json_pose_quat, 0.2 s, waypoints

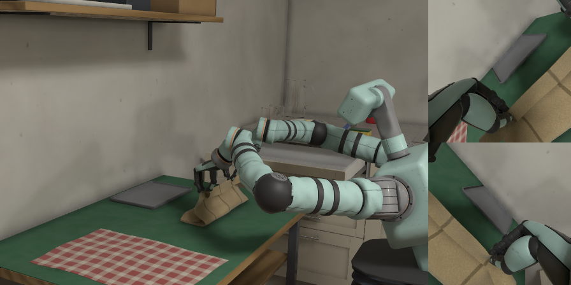R 655 62 907, 10 0 -100, 100 0 10, 0, tips 11 33 103, 18 40 105, 3 46 104. L 654 246 905, 9 0 -100, -100 0 -9, 0, tips 15 -29 103, 18 -41 104, 5 -35 104. Base. Camera -64 1600 1369, 44 -87 -20, -89 -46 3
{"right": {"position": [0.655, 0.062, 0.907], "rotation": [0.036, 0.707, 0.706, 0.033], "gripper": 0.000, "thumb": [0.011, 0.033, 0.103], "index": [0.018, 0.040, 0.105], "middle": [0.003, 0.046, 0.104]}, "left": {"position": [0.654, 0.246, 0.905], "rotation": [0.031, -0.706, 0.707, -0.032], "gripper": 0.000, "thumb": [0.015, -0.029, 0.103], "index": [0.018, -0.041, 0.104], "middle": [0.005, -0.035, 0.104]}, "base": [0.000, 0.000, 0.000]}

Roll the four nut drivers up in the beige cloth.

{"right": {"position": [0.692, 0.062, 0.892], "rotation": [0.060, 0.705, 0.704, 0.056], "thumb": [0.015, 0.047, 0.097], "index": [0.016, 0.026, 0.098], "middle": [0.003, 0.044, 0.103]}, "left": {"position": [0.691, 0.247, 0.890], "rotation": [0.054, -0.705, 0.705, -0.055], "thumb": [0.015, -0.043, 0.098], "index": [0.017, -0.032, 0.100], "middle": [0.004, -0.032, 0.102]}}
